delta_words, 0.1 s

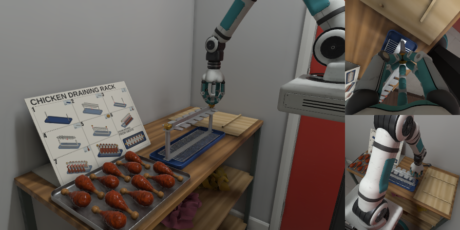R 189 281 1116, 0 100 0, 51 0 -86, 18, tips 0 -17 146, 16 -5 147, 10 14 146, -10 14 147, -15 -5 146. Base. Camera 1234, 1 30 95, 100 -2 0

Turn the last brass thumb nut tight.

R down 5 ccw 6 close 1t500500500i500500500m501501500r500500500l500500500 B500500500
